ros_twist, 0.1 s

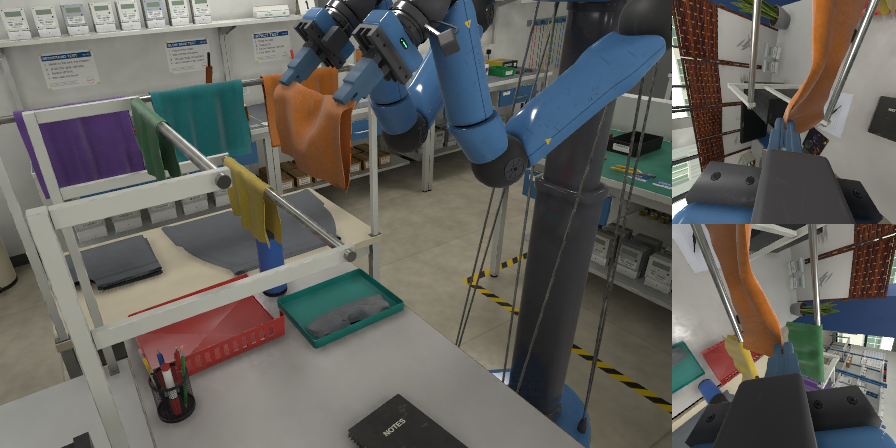R 649 -94 683, 77 -4 -64, 64 -3 77, 3. L 660 92 683, 77 -4 -63, -63 3 -77, 3. Base. Camera 1057 674 834, -48 -76 -45, -83 56 -5

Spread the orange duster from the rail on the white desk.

right_twist: {linear: {x: -0.085, y: -0.002, z: -0.037}, angular: {x: -0.01, y: -0.12, z: 0.00}}
right_gripper: {position: 0.000}
left_twist: {linear: {x: -0.084, y: -0.010, z: -0.038}, angular: {x: 0.03, y: -0.12, z: 0.00}}
left_gripper: {position: 0.000}
cmd_vel: {linear: {x: 0.000, y: 0.000}, angular: {z: 0.00}}
